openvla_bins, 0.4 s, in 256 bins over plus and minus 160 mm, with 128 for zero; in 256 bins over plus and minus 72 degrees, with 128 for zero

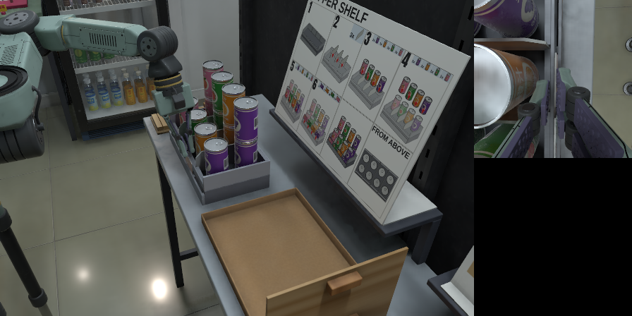R -121 -27 1011, 21 91 35, -92 31 -24, 7. Base. Camera 655, -1 -81 -59

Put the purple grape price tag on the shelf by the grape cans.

118 96 119 128 128 128 18 128 128 128
